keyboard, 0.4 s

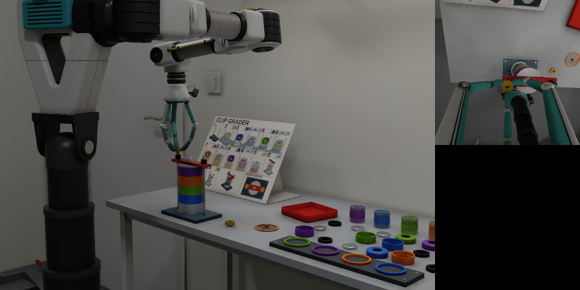R -128 270 1809, 0 100 0, 28 0 -96, 24, tips 0 -19 198, 16 9 199, -16 10 199. Base. Camera 1283, 0 14 99, 100 1 0

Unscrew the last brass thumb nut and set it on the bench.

> a3 r31 w3 e8 x14
